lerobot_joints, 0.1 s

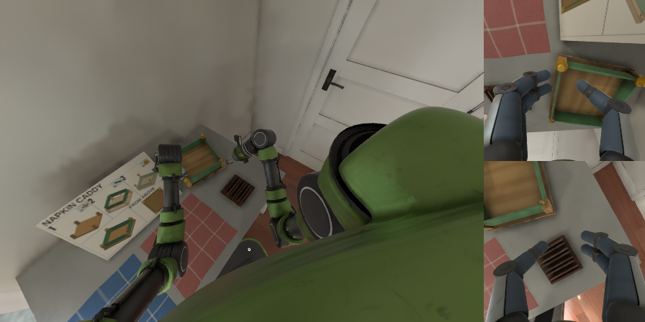R joints 15 -2 126 47 -106 90, 490 -238 983, 38 1 -92, -4 -100 -2, 50, tips 0 -34 146, 12 33 147, -12 33 147. L joints -25 18 100 -23 -85 -147, 577 36 965, 0 0 -100, 97 22 0, 38, tips 0 27 145, 12 -29 146, -12 -27 146. Torso joints 664. Base. Camera 94 -36 1656, 47 -27 -84, -50 -87 0
{"right_j1.pos": 15.4, "right_j2.pos": -1.9, "right_j3.pos": 125.6, "right_j4.pos": 47.3, "right_j5.pos": -105.8, "right_j6.pos": 89.7, "right_grip.pos": 40, "right_thumb_x.pos": 0.0, "right_thumb_y.pos": -34.3, "right_thumb_z.pos": 145.7, "right_index_x.pos": 11.5, "right_index_y.pos": 33.1, "right_index_z.pos": 146.5, "right_middle_x.pos": -11.5, "right_middle_y.pos": 33.1, "right_middle_z.pos": 146.5, "left_j1.pos": -25.1, "left_j2.pos": 17.8, "left_j3.pos": 100.5, "left_j4.pos": -23.3, "left_j5.pos": -85.1, "left_j6.pos": -146.9, "left_grip.pos": 30, "left_thumb_x.pos": 0.0, "left_thumb_y.pos": 26.9, "left_thumb_z.pos": 145.0, "left_index_x.pos": 11.5, "left_index_y.pos": -29.4, "left_index_z.pos": 146.4, "left_middle_x.pos": -11.5, "left_middle_y.pos": -27.1, "left_middle_z.pos": 146.5, "t1.pos": 664.0, "forward.pos": 0.0, "left.pos": 0.0, "turn_left.pos": 0.0}

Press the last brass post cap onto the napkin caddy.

{"right_j1.pos": 15.4, "right_j2.pos": -1.9, "right_j3.pos": 125.6, "right_j4.pos": 47.3, "right_j5.pos": -105.7, "right_j6.pos": 89.7, "right_grip.pos": 40, "right_thumb_x.pos": 0.0, "right_thumb_y.pos": -34.6, "right_thumb_z.pos": 145.7, "right_index_x.pos": 11.5, "right_index_y.pos": 33.1, "right_index_z.pos": 146.1, "right_middle_x.pos": -11.5, "right_middle_y.pos": 33.1, "right_middle_z.pos": 146.1, "left_j1.pos": -24.7, "left_j2.pos": 23.4, "left_j3.pos": 104.9, "left_j4.pos": -31.4, "left_j5.pos": -99.8, "left_j6.pos": -140.1, "left_grip.pos": 30, "left_thumb_x.pos": 0.0, "left_thumb_y.pos": 27.3, "left_thumb_z.pos": 144.9, "left_index_x.pos": 11.5, "left_index_y.pos": -26.5, "left_index_z.pos": 146.4, "left_middle_x.pos": -11.5, "left_middle_y.pos": -27.3, "left_middle_z.pos": 146.4, "t1.pos": 664.0, "forward.pos": 0.0, "left.pos": 0.0, "turn_left.pos": 0.0}
